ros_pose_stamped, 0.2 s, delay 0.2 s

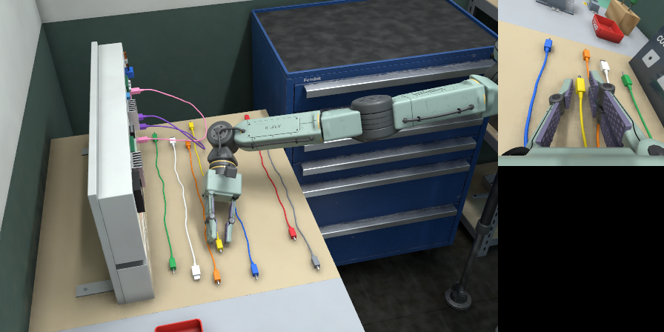R 930 311 22, 0 90 -44, 94 15 32, 24. Base. Camera 814 1185 914, 4 -78 -62, -100 -3 -3
pose: {position: {x: 0.9302, y: 0.3106, z: 0.0225}, orientation: {x: -0.483, y: -0.697, z: -0.435, w: 0.302}}
gripper: {position: 0.0241}
base: {forward: 0.0000, left: 0.0000, turn_left: 0.000}

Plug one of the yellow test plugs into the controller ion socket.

pose: {position: {x: 0.9302, y: 0.3106, z: 0.0224}, orientation: {x: -0.483, y: -0.697, z: -0.435, w: 0.302}}
gripper: {position: 0.0000}
